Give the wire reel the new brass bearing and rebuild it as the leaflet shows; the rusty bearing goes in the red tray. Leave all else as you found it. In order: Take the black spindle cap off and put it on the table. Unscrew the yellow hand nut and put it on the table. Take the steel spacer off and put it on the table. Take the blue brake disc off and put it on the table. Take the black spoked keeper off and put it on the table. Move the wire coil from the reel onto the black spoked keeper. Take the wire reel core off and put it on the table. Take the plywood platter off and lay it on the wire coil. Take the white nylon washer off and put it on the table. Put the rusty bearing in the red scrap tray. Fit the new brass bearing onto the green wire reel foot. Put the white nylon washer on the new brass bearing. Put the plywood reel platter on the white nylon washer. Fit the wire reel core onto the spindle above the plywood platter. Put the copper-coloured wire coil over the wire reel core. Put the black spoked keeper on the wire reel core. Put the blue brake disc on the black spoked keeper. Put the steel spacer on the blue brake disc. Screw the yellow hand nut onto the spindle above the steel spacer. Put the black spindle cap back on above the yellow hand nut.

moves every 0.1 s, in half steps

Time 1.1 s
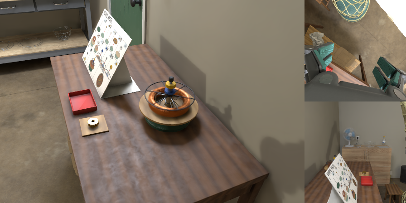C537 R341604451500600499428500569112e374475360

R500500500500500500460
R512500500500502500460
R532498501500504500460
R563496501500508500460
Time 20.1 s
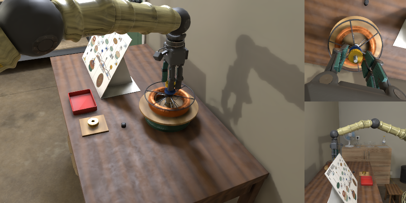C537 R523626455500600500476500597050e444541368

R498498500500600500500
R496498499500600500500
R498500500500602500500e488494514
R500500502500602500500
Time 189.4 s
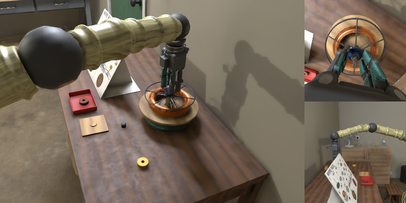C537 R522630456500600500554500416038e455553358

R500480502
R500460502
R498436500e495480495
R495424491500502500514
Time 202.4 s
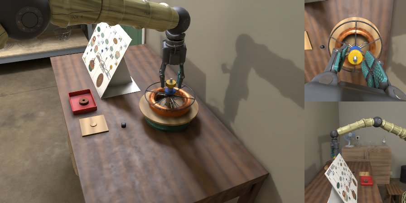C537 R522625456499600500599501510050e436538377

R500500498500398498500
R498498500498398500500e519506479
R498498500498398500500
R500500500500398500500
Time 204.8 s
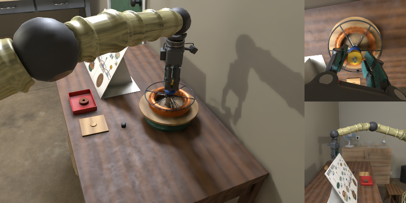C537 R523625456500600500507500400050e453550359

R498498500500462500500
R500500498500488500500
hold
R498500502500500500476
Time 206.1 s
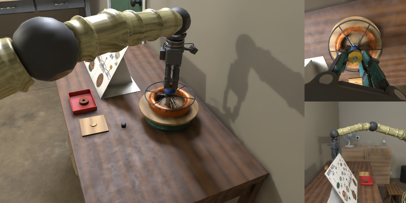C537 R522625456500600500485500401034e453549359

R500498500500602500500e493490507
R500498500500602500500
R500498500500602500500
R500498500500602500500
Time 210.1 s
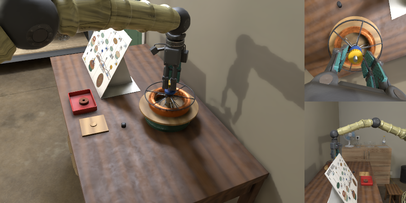C537 R522625455500600500519500598050e442539371

R498500502500398500500
R500500500500398500500
R500500498500398500500e519512479
R498500500500398500500
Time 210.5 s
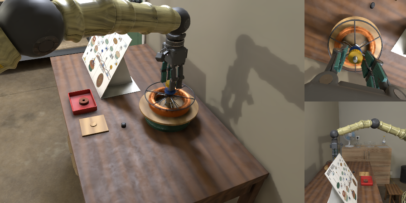C537 R522626455500600500444500583050e445541367

R500500500500398500500
R498498502500400500500
R498498500500400500500
R500500500500398500500
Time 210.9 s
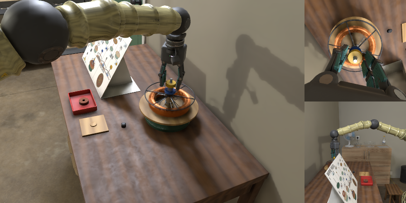C537 R522625455500600500402500519050e448543364

R500500500500398500500e513514484
R500500500500398498500
R500498500500398498500
R498498500500398500500
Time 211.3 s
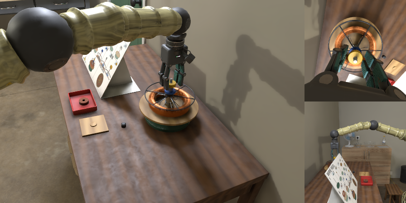C537 R522625455500600500417500444050e451546361

R498500502500398500500
R498500500500398500500e512514488
R498500500500400500500
R500500500500402500500
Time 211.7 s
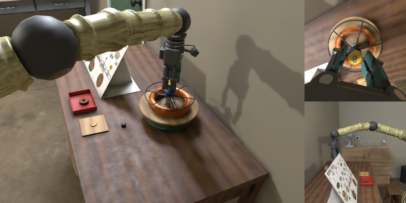C537 R522626455500600500481500402050e453549359

R500498502500414500500
R498498500500432498500e509508491
R498500500500462500500
R500500498500488500500
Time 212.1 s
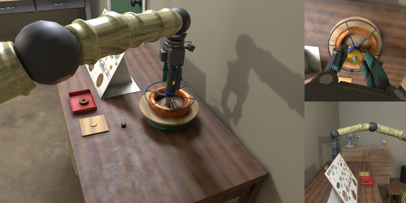C537 R522625455500600500523500403050e454551358

hold
R498498500500500500477
hold
hold
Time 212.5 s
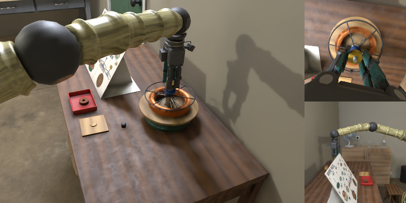C537 R522625456500600500523500403035e454551358

hold
hold
hold
R500500500500528500500
R500500500500560500500
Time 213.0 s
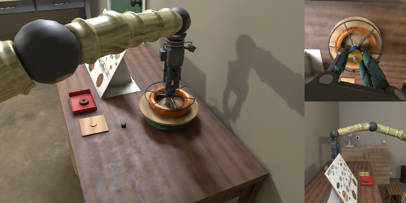C537 R522625456500600500508500400035e454550358

R500500500500582500500
R500500500500596500500
R500500500500602500500e493490507
R500500500500602500500
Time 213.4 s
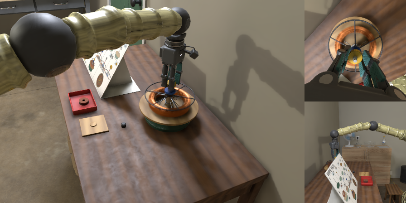C537 R522625456500600500439500420035e452548360

R500500500500602500500
R500500500500602500500
R500500500500602500500
R500500500500602500500e493492509
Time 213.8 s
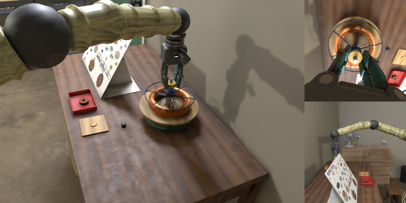C537 R522625456500600500401500487035e450545362

R500500500500602502500
R500500500502602502500
R500500500500602500500
R500500500500602500500
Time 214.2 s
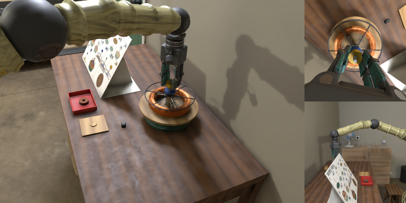C537 R522626455500600500420500561035e447543365

R500500500500604500500
R500500500500602500500e488494512
R500500500502602500500
R500500500502602500500
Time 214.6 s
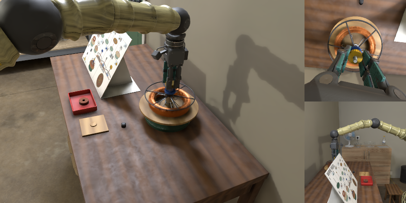C537 R522626455500600500487500599035e444541368

R500500500502602500500
R500500502502602500500
R500500502500602500500
R500500502500602500500e486494514
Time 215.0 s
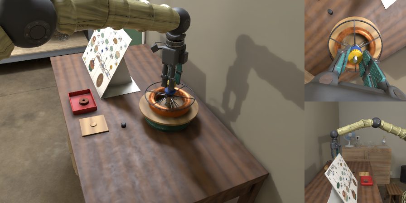C537 R522626455500600500561500579035e441539373

R498500502500602500500
R500500500500602500500
R498500502500602500500
R498500502500600500500
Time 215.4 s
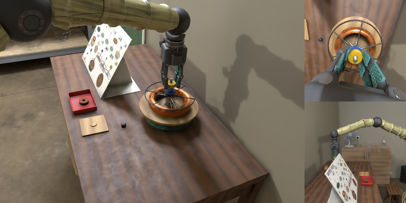C537 R522626455500600500599500512035e437538376

R498500502500586500500
R500500502500568500515
R500500502500540500500
hold
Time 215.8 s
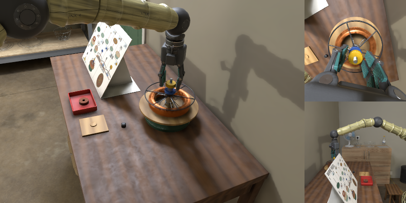C537 R522626456500600500595500470050e434538380

hold
R498498498
hold
hold
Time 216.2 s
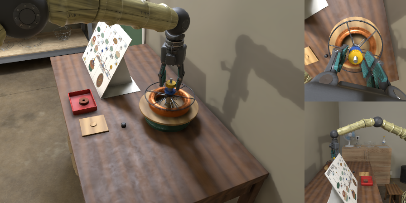C537 R522626455500600500596500471050e434538379

hold
R500498500500472500500e510500487
R500498500500440500500
R500498500500418500500
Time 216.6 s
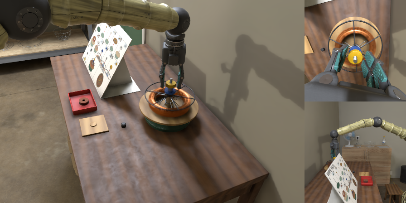C537 R522626455500600500600500501050e436538377

R500500500500404500500
R498500502500400500500
R498500500500398500500
R500500498500398500500
